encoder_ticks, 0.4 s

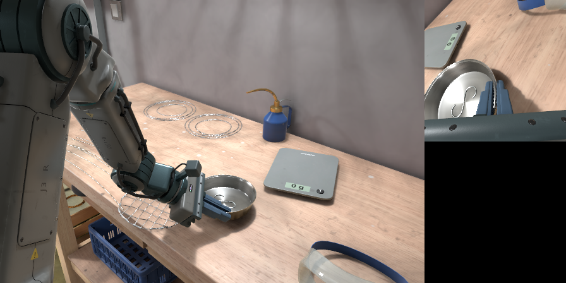R joints -31 25 1 126 93 -48 166, 539 97 35, 63 -49 -61, -75 -58 -31, 5. Torso joints 462. Camera 62 -287 527, 67 58 -46, 65 -76 -1
1699,2334,2056,3484,3110,1497,3937,5,462

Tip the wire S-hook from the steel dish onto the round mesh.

1711,2265,2070,3492,3177,1502,3750,0,462
